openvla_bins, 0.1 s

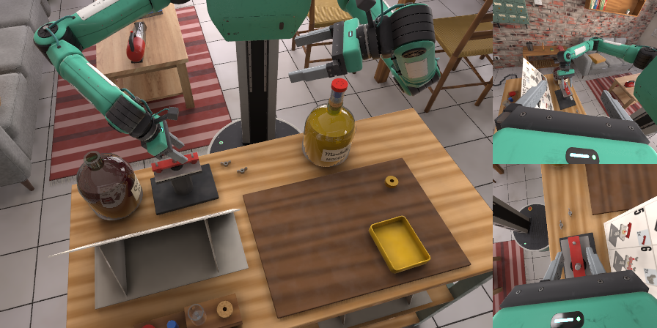R -186 -34 1010, 49 40 77, 28 77 -58, 45. L 106 -215 721, -91 11 41, 18 -78 60, 110. Base. Camera 975, -4 -59 -81

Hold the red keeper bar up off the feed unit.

128 131 133 128 128 128 105 128 128 128 128 128 128 255 128 128 128
